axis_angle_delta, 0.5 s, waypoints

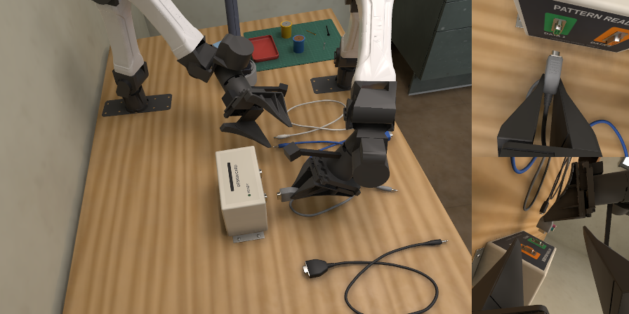R 314 76 89, 88 37 -31, 2 61 79, 75. L 455 95 59, 7 -54 -84, -100 -7 -3, 14. Camera 906 24 709, -65 -5 -76, 4 99 -10

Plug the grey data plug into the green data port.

right position: 0.3 -0.1 0.1; rotation: 0.35 -0.08 -0.93 1.8
left position: 0.0 0.0 -0.1; rotation: 0.48 0.84 0.26 0.8; gripper: 0.4
